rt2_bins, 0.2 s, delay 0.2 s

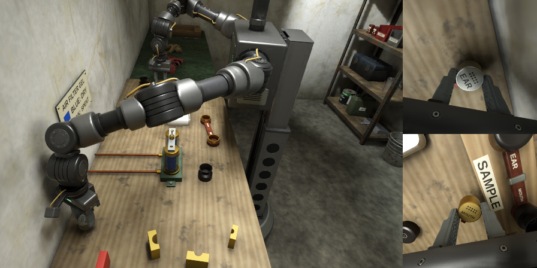R 484 -190 102, 0 0 -100, 100 -3 0, 36. L 550 645 38, 1 0 -100, 91 -42 0, 42. Base. Camera 219 1086 707, 1 -81 -59, -100 -6 7

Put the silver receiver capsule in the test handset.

0 128 128 128 128 128 128 196 119 113 146 128 128 128 181 128 128 128
